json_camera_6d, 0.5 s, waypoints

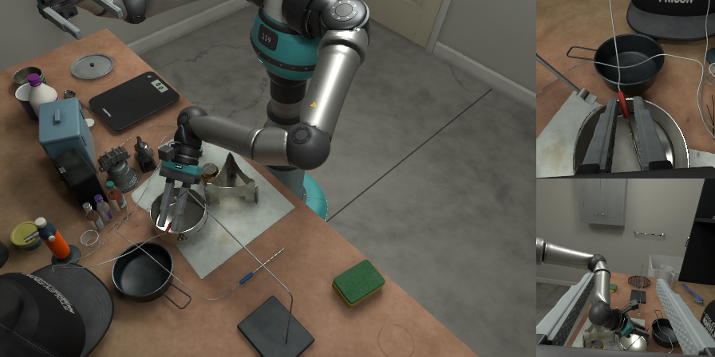R -324 -296 820, 75 57 -34, -66 60 -45, 80. L -218 98 952, -25 97 4, -95 -25 19, 20. Camera 878, 1 -62 -79
{"right": {"position": [-0.324, -0.296, 0.820], "rotation": [0.052, -0.568, -0.821, -0.661, 0.597, -0.454], "gripper": 0.080}, "left": {"position": [-0.218, 0.098, 0.952], "rotation": [-0.199, -0.010, -0.980, -0.949, -0.248, 0.195], "gripper": 0.020}}

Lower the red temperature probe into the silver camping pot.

{"right": {"position": [-0.323, -0.296, 0.820], "rotation": [0.052, -0.568, -0.822, -0.661, 0.597, -0.454], "gripper": 0.080}, "left": {"position": [-0.210, 0.065, 0.949], "rotation": [-0.200, -0.010, -0.980, -0.948, -0.251, 0.196], "gripper": 0.020}}
